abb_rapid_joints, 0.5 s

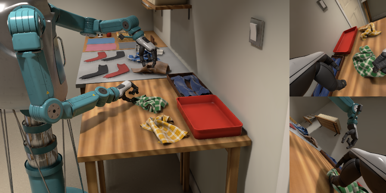R joints 7 9 -43 92 -53 -11 61, 457 48 35, 59 39 -71, 59 39 71, 17, tips 15 24 124, 15 69 125, 6 44 74. L joints 65 36 -62 95 59 -63 12, 548 121 164, 0 0 -100, -76 65 0, 21, tips 15 -22 124, 15 -72 125, 6 -44 74. Torso joints 343. Base. Camera 228 -1392 603, 18 91 -37, 98 -20 -3
T_ROB_R: MoveAbsJ [6.9,8.5,-42.9,92.1,-53.2,-11.0,61.2], vmax, fine, tool0;
T_ROB_R: g_MoveTo 17.3;
T_ROB_R: Set_thumb [14.8,24.2,124.2];
T_ROB_R: Set_index [15.3,69.2,125.0];
T_ROB_R: Set_middle [6.1,43.7,74.2];
T_ROB_L: MoveAbsJ [65.1,36.4,-62.3,95.5,59.5,-63.4,11.8], vmax, fine, tool0;
T_ROB_L: g_MoveTo 20.8;
T_ROB_L: Set_thumb [15.0,-22.1,124.1];
T_ROB_L: Set_index [15.4,-71.9,125.3];
T_ROB_L: Set_middle [5.8,-43.9,74.1];
Set_torso [342.9];
Set_base [0.0,0.0,0.0];

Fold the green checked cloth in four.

T_ROB_R: MoveAbsJ [9.9,7.3,-43.9,89.7,-51.6,-11.8,60.8], vmax, fine, tool0;
T_ROB_R: g_MoveTo 17.1;
T_ROB_R: Set_thumb [15.0,24.3,123.9];
T_ROB_R: Set_index [15.1,69.4,125.1];
T_ROB_R: Set_middle [6.0,43.6,74.3];
T_ROB_L: g_MoveTo 20.6;
T_ROB_L: Set_thumb [15.1,-22.2,124.0];
T_ROB_L: Set_index [15.2,-72.0,125.2];
T_ROB_L: Set_middle [5.7,-43.9,74.2];
Set_base [0.1,0.3,0.0];
